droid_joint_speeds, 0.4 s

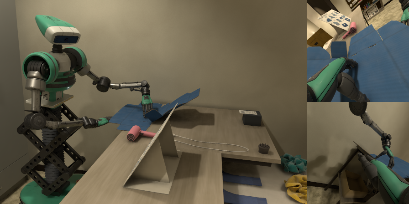R joints 7 26 -57 102 51 -14 -38, 308 120 717, 22 49 -84, 35 77 54, 30, tips 56 104 74, 27 143 97, 4 153 102, -17 145 98, -40 120 88. L joints 40 32 -19 71 73 -81 -68, 556 248 815, 3 -3 -100, -31 95 -4, 96, tips 15 13 123, 21 -106 124, 5 -106 125, -13 -107 122, -28 -104 102. Torso joints 258. Base. Camera 984 -1706 1462, -18 95 -27, 98 19 3

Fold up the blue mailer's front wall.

[-0.54, -0.53, 0.59, 0.61, -1.16, -0.99, 0.60, 0.69, 0.000, 0.000, 0.000, 0.000, 0.000, 0.000, 0.000, 0.000, 0.000, 0.000, 0.003, -0.003, 0.000, 0.000, 0.000, 0.00, 0.00, 0.00, 0.00, 0.00, 0.00, 0.00, 0.00, 0.000, 0.000, 0.000, 0.000, 0.000, 0.000, -0.003, -0.002, 0.000, 0.000, 0.000, 0.000, 0.000, 0.000, 0.000, 0.000, 0.000, 0.000, 0.000]
